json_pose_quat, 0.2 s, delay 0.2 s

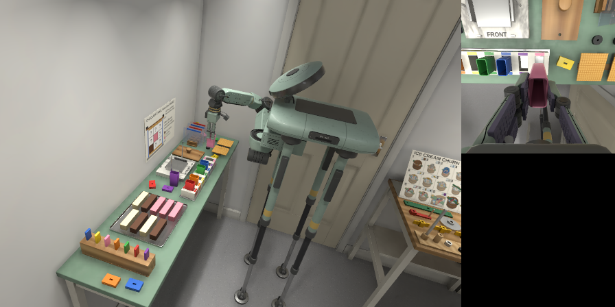R 515 -92 220, 0 0 -100, -1 -100 0, 25. Base. Camera 173 1206 947, 14 -84 -53, -96 -25 14
{"arm": {"position": [0.515, -0.092, 0.220], "rotation": [0.002, 1.000, -0.004, 0.000], "gripper": 0.025}, "base": [0.000, 0.000, 0.000]}

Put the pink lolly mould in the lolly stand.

{"arm": {"position": [0.511, -0.096, 0.176], "rotation": [0.002, 1.000, -0.011, 0.005], "gripper": 0.021}}
